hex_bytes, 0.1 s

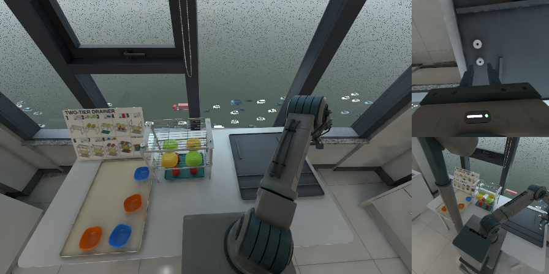R 546 729 540, -1 100 -1, -100 -1 -5, 31. Base. Camera 790, 0 75 66, 100 0 0

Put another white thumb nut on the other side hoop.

800800800800800800B84800800800
